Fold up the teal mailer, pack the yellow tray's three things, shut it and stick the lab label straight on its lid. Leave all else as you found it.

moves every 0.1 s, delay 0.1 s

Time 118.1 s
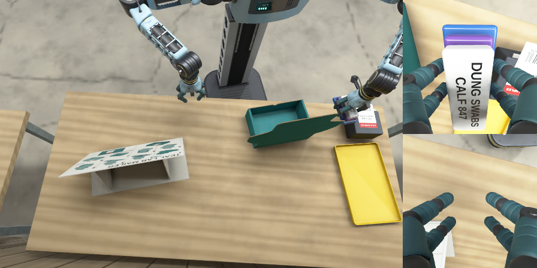C571 R488734373500600500598500518039t519472631i519528631m481528631r481472631e439666431 L651737360500600500598500519053t519534631i519465631m481465631r481534631e681659427

Rt500505500i500495500m500495500r500505500 L477504516
Rt500505500 L460507526
Rt500501500i500499500m500498500r500501500 L446509531
Rt500507498i500491498m500490498r500510498 L440508527
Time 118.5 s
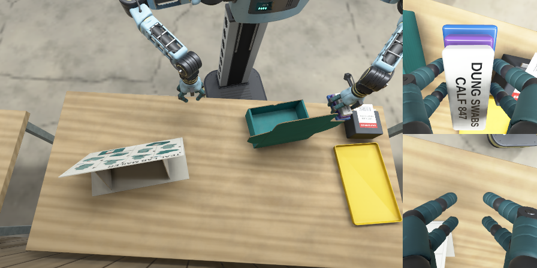C571 R488734373500600500598500518030t519477631i519524631m481524631r481476631e439666432 L644739365501600500598499519053t519534631i519465631m481465631r481534631e681659427

Rt500501500i500499500m500499500r500501500 L439506518e483499477
Rt500507499i500491498m500491498r500510498e500499498 L441502505500501501500
Rt500498501i500502501m500502501r500498501 L443499494
L445497487
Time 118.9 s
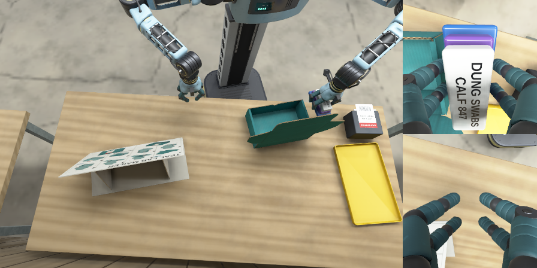C571 R488734373500600500598500518020t519482630i519518630m481518630r481482630e439667432 L625741370501600500598499519053t519534631i519465631m481465631r481534631e677659422

L446496483
L448495480
L451495478
Rr500499500 L457496478
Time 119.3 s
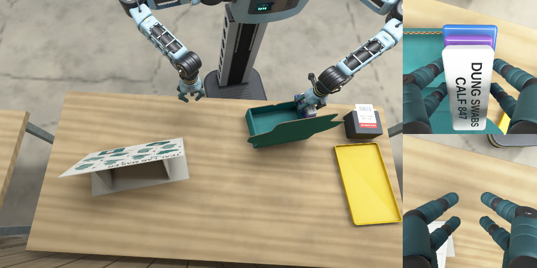C571 R488734373500600500598500518027t519478631i519522631m481521631r481479631e439666431 L609740364501600500598499518053t519534631i519465631m481465631r481534631e666659411

L465498479
L474504479
L481513479
L489525482
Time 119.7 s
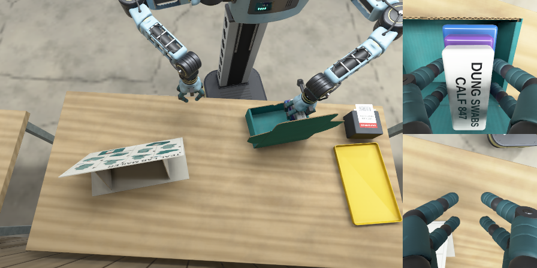C571 R487734373500600500598500518027t519478631i519522631m481522631r481478631e439666431 L598740357500600500598499518053t519534631i519465631m481465631r481534631e655661404

L494536487e480520492
L498546492e482524494
L501551495e483527496
L502547498e486526498
